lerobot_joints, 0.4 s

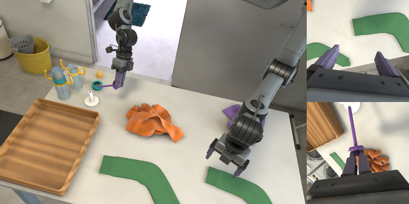R joints 5 52 -36 105 -39 -40 -11, 420 -271 147, 39 16 -91, -90 -15 -41, 11. L joints 7 1 2 93 7 -101 -8, 473 274 184, 0 0 -100, 0 100 0, 94. Torso joints 666. Base. Camera 957 283 926, -54 -36 -76, -63 77 9
{"right_j1.pos": 4.7, "right_j2.pos": 51.8, "right_j3.pos": -36.4, "right_j4.pos": 105.4, "right_j5.pos": -39.1, "right_j6.pos": -39.7, "right_j7.pos": -10.7, "right_grip.pos": 12, "left_j1.pos": 7.2, "left_j2.pos": 1.4, "left_j3.pos": 1.6, "left_j4.pos": 93.5, "left_j5.pos": 6.6, "left_j6.pos": -100.8, "left_j7.pos": -8.3, "left_grip.pos": 100, "t1.pos": 666.0, "forward.pos": 0.0, "left.pos": 0.0, "turn_left.pos": 0.0}

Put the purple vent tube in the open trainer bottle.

{"right_j1.pos": -2.5, "right_j2.pos": 60.5, "right_j3.pos": -25.6, "right_j4.pos": 113.4, "right_j5.pos": -39.0, "right_j6.pos": -27.1, "right_j7.pos": 5.8, "right_grip.pos": 6, "left_j1.pos": 7.2, "left_j2.pos": 1.4, "left_j3.pos": 1.5, "left_j4.pos": 93.5, "left_j5.pos": 6.6, "left_j6.pos": -100.8, "left_j7.pos": -8.2, "left_grip.pos": 100, "t1.pos": 666.0, "forward.pos": 0.1, "left.pos": 0.1, "turn_left.pos": 0.0}
